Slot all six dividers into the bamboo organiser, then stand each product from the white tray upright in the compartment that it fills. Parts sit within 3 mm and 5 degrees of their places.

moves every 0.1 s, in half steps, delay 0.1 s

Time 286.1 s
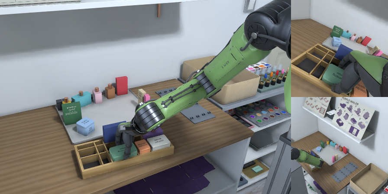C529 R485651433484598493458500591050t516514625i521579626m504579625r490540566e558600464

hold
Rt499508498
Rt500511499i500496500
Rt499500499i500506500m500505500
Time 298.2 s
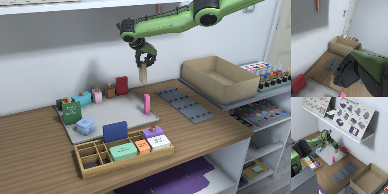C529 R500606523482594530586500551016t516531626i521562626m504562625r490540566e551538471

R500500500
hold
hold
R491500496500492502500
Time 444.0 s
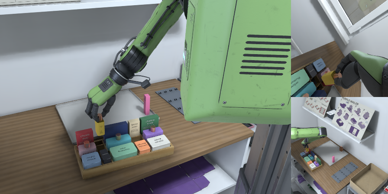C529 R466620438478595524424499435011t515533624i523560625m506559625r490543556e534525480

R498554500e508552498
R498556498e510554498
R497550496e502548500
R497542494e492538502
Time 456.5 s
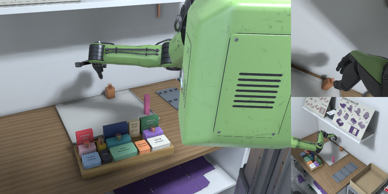C529 R453619527506593535483467593028t515525624i524569625m506568626r490540566e528576467

R511486545485552517500
R510486541485550519500
R510484539486550521500
R512484540487548525500
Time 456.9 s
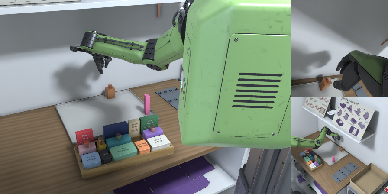C529 R454617536504598521523478595028t515525624i524569625m506568626r490540566e513575465

R514482542489548527500
R521480543491544526500
R523482542495540525500
R521486533498530521500
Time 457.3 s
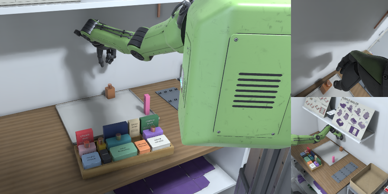C529 R457613545491599513556494583028t515525624i524569625m506568626r490540566e502566465

R516492521499520515500
R508496511
R503498504500502502500
hold
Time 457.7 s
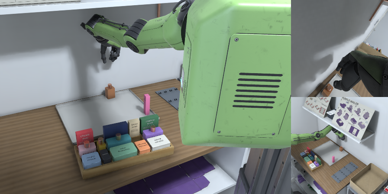C529 R459612549484598514566501575028t515525624i524569625m506568626r490540566e499560466

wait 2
R500506498e500510500
R500520498e500522500
R500534500e500536500
R500546500e500544500
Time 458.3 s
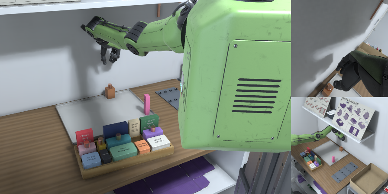C529 R459615549484598514566500575028t515525624i524569625m506568626r490540566e499562466

R500554500e500548498
R500552500e500546498
R500548500e500546500
R500542500e500546500
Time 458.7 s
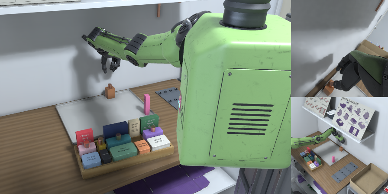C529 R459626549484598514566501575028t515525624i524569625m506568626r490540566e499572466

R500544500e500546500
R500544500e500546500
R500546500e500546500
R500546498e500546500
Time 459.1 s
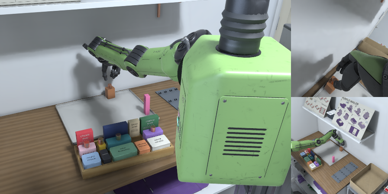C529 R459636549484598514566501575028t515525624i524569625m506568626r490540566e499582466

R500544498e500544500
R500538500e500542500
R500526500e500538502
R500512500
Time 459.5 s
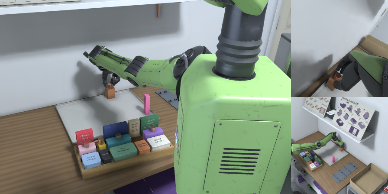C529 R459645549484598514566500575028t515525624i524569625m506568626r490540566e499591466

hold
hold
hold
hold
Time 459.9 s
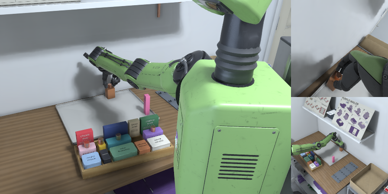C529 R459645549484598514566500575028t515525624i524569625m506568626r490540566e499594466

Rt500503500i500498500m500497500
Rt500505500i500495500m500494500
hold
Rt500504500i500495500m500494500
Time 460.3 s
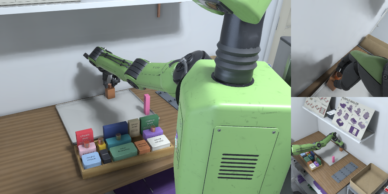C529 R459645549484598514566500575022t515528624i524566625m506565626r490540566e499594466

Rt500504500i500495500m500494500
Rt500504500i500495500m500494500
Rt500504500i500495500m500494499
Rt500501500i500499500m500498499
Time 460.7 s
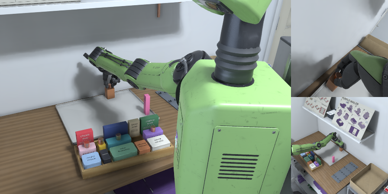C529 R459645549484598514566500575014t515531625i524560626m506559626r490540566e499594466

Rt501508498i499497499m500496498r500500499
Rt502514496i499495498m499494497r500500497
Rt502517494i498493497m499492496
Rr500500497
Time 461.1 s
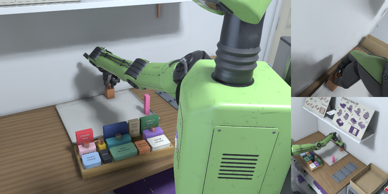C529 R459645549484598514566500575012t515532624i524560625m506558626r490540564e499594466

Rt501515496i499493498r500500497
Rt501511497i499494498m500493497
Rr500500497
Rr500501497
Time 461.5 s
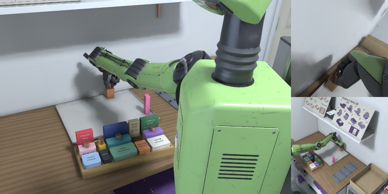C529 R459645549484598514566500575011t515533624i524560625m506558626r490541561e499594466

R500492500e500494500
R500478500t500512497r500501497e500480500
R500464500e500466500
R502460498e500462500
